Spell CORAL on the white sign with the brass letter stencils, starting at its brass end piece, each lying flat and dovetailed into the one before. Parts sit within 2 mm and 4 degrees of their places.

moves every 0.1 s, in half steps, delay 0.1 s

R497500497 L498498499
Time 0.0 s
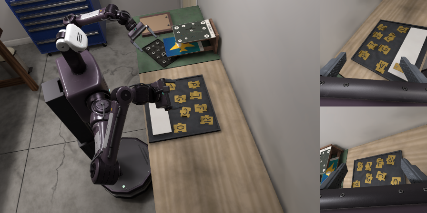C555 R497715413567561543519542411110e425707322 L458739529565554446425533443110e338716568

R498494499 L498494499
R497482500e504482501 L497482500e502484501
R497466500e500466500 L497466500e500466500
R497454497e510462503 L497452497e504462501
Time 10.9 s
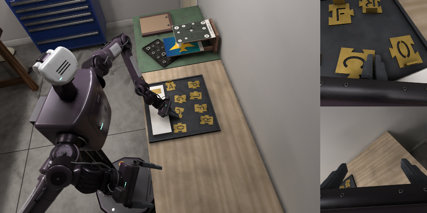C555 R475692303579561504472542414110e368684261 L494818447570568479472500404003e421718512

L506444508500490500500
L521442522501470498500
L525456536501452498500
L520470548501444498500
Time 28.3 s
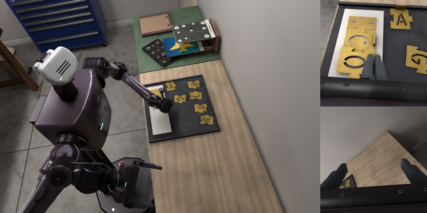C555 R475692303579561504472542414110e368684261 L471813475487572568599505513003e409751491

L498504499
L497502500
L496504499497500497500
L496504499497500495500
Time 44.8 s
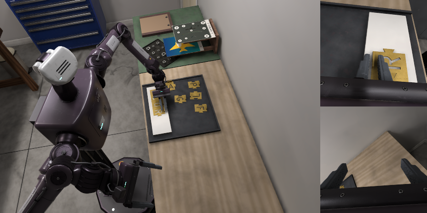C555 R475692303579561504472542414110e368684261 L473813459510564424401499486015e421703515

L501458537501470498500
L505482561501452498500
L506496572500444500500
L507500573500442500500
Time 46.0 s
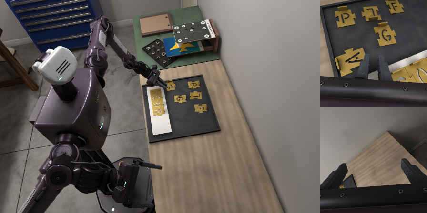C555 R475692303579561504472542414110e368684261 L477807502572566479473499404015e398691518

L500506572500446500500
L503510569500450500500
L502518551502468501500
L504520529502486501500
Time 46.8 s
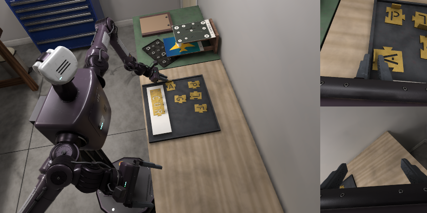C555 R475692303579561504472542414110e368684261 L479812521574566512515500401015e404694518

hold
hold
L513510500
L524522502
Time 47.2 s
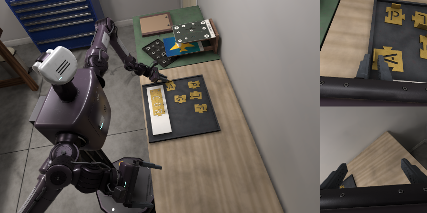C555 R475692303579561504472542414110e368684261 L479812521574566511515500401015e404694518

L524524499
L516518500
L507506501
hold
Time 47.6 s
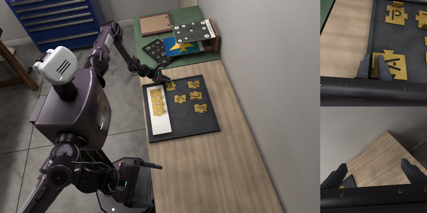C555 R475692303579561504472542414110e368684261 L484817521574566511515500401015e410699518

hold
L497498497500500500485
hold
hold
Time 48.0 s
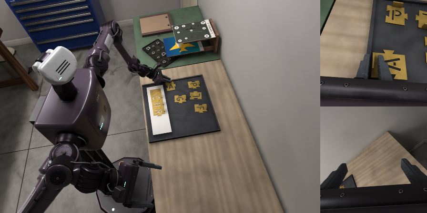C555 R475692303580561504472542414110e368684261 L484817521574566511515500401015e410699518

hold
hold
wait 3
L497472500501502498500
L497446495500506500500
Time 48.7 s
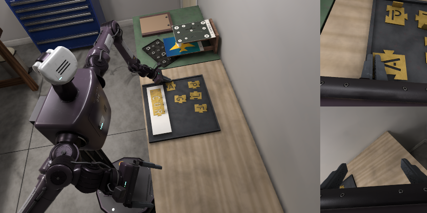C555 R475692303579561504472542414110e368684261 L484817521574566511515500401003e410699518

L497438466498522499500
L495446437498540499500
L494466415498550499500
L495488405497554500500
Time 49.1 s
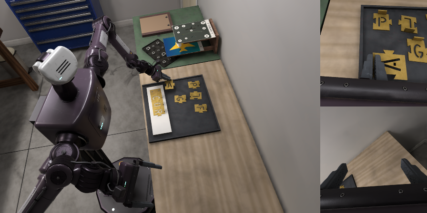C555 R475692303579561504472542414110e368684261 L484806514575566499499500400003e400691518

L494498402497556500500
L492498403497556500500
L487498405497556500500
L487498405497554500500
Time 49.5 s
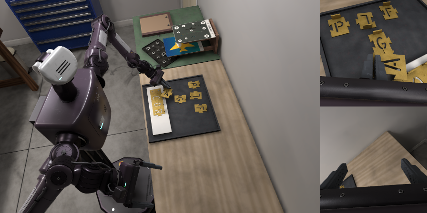C555 R475693303579561504472542414110e368684261 L482804493567566467458498409003e401690518

L486498403499554502500
L485498405499554502500
L485498408499556502500
L486498409499556502500
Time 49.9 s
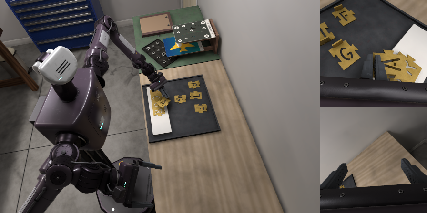C555 R475692303580561504472542414110e368684261 L480804472548566442425497434003e405693518

L485496411497554503500
L484500412499552502500
L485512423499544502500
L489524437500534503500
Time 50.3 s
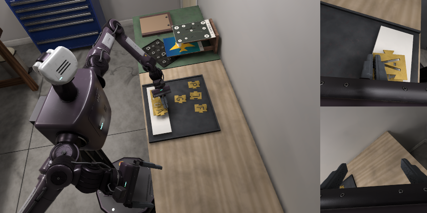C555 R475692303579561504472542414110e368684261 L476805453519566427404495471003e414699517

L493530464500518500500
L496528486
L496518499500500500500
hold
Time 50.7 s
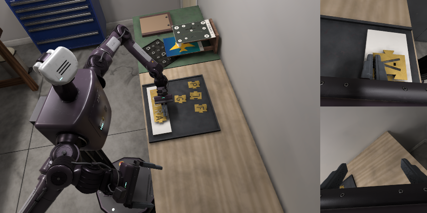C555 R475693303579561504472542414110e368684261 L475811444507566425401495487003e422706515

hold
hold
L501498498
L501500498
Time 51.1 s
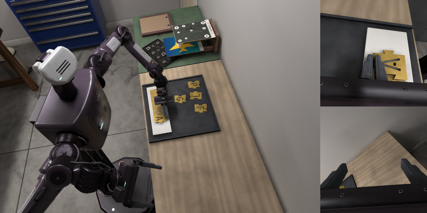C555 R475692303579561504472542414110e368684261 L475812444507566425401495486003e422707515

L500502500499500502500
L497504500e510498498
L496502502
L496498502
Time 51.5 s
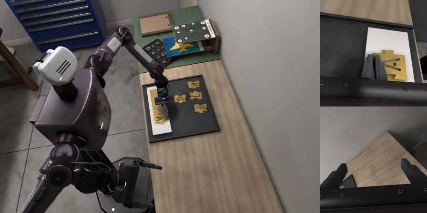C555 R475692303579561504472542414110e368684261 L475813444506566425401494486003e423707514

L493498502501500498500
L494498501502500494500
L497500500501500493500
L497500500499500494500
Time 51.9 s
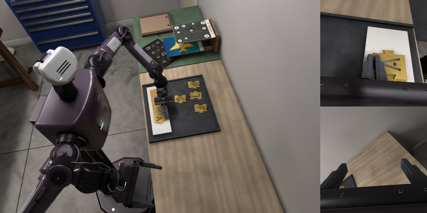C555 R475692303579561504472542414110e368684261 L475813444508566426401496486003e423706514

L497500497
L498498496501500498500
hold
hold
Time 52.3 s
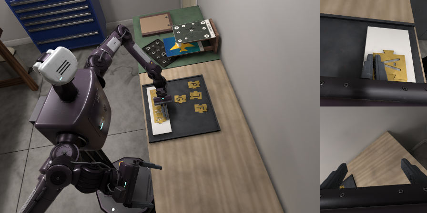C555 R475692303579561504472542414110e368684261 L475813444510566426401499486003e422706515

hold
hold
L498500499500500500513
hold
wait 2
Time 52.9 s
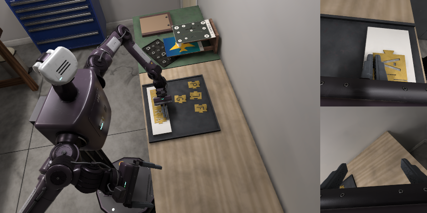C555 R475692303579561504472542414110e368684261 L475813444510567426401499487003e422706515

hold
L497498500
hold
hold
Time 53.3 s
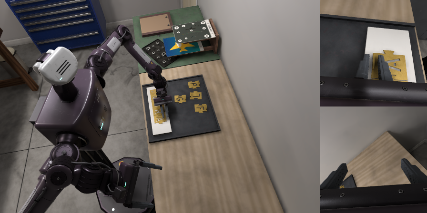C555 R475692303579561504472542414110e368684261 L475813443509567426401499487016e422706515

hold
hold
hold
L506474505500494500500
L515454510500484500500
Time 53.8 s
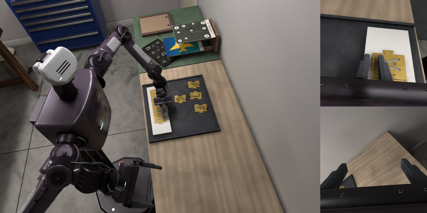C555 R475692303579561504472542414110e368684261 L475813444510567426401499486016e422706515

L526464516500466500500
L532486521498450499500
L535496523498444499500
L534500525500442500500
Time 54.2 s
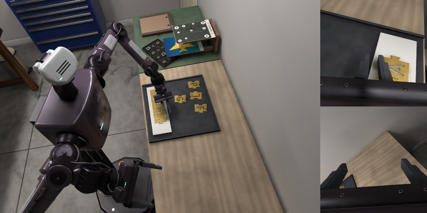C555 R475692303579561504472542414110e368684261 L481806447527566430407499463016e416701517

L534500525500442500500
L534500525501442498500
L533500527501442498500
L530500527498442499500
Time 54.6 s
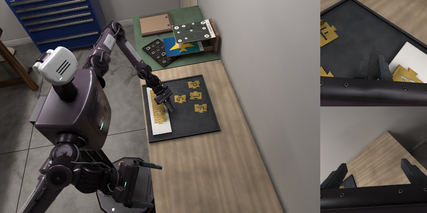C555 R475692303579561504472542414110e368684261 L489806452554566449432499427016e413701517

L530500527498444499500
L528500528501444498500
L529498531501442498500
L527500530501442498500
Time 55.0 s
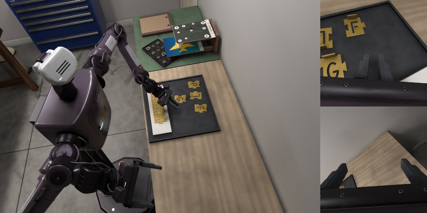C555 R475692303579561504472542414110e368684261 L496807459571566476469499405016e416704516

L526500529501442498500
L524500530502442501500e537530483
L523500532502442501500e538528482
L522500531501444498500e538532479
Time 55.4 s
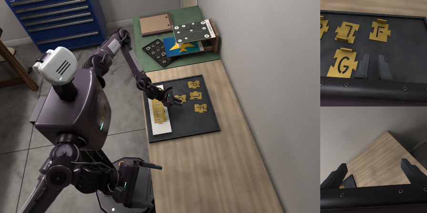C555 R475692303579561504472542414110e368684261 L502807465575566509513499401016e422711514

L518502528500444500500
L520500529502444501500
L517498527503446500500
L515498523501450498500
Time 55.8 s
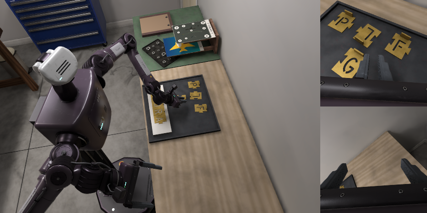C555 R475692303579561504472542414110e368684261 L507807471564566540553500415016e429718509

L512498523500452500500
L513500526500448500500
L516500528500442500500
L516500528500442500500
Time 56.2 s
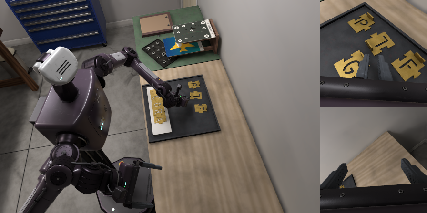C555 R475692303579561504472542414110e367684261 L511807476544565561581500442016e427737500

L514502524501444498500
L515504523501446498500
L514508521500458500500
L512516520500476500500
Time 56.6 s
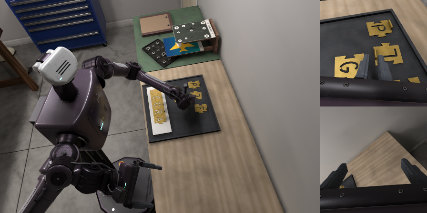C555 R475693303579561504472542414110e368684261 L514809482514565575598500482016e432749485

L507514516501488498500
hold
hold
hold
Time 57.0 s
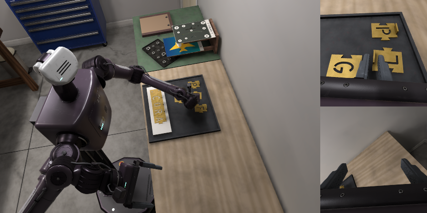C555 R475692303579561504472542414110e367684261 L516812485504565576600500494016e436750480

hold
L501516511
L502530523498502499500
L501530524
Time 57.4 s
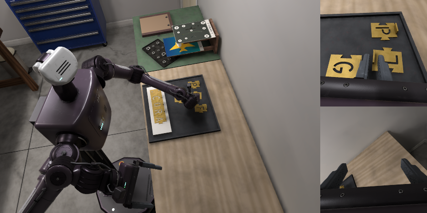C555 R475692303579561504472542414110e367684261 L516813486504565576600500494016e436750480

L500522518
L500510510
hold
L497498500
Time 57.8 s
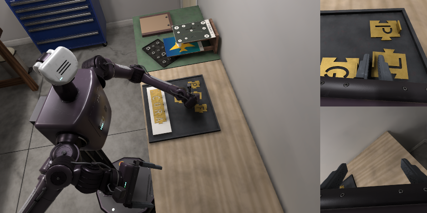C555 R475692303579561504472542414110e367684261 L517818490505565576600500493016e437749481

L497498500500500500484
hold
hold
hold
hold
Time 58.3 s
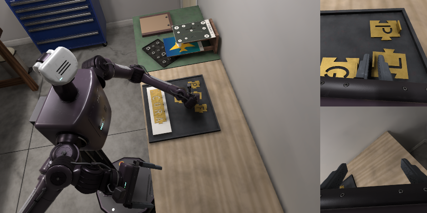C555 R475692303579561504472542414110e367684261 L517818489505565576600500493016e437749481

hold
hold
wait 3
L497470500500504500500
L498442499500510500500
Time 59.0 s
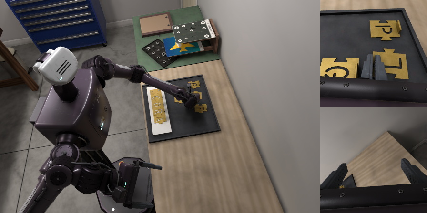C555 R475692303579561504472542414110e367684261 L517818490505565576600500493003e437749481

L496440492500530497500
L491454480501550498500
L484472469501558498500
L483486463498558499500
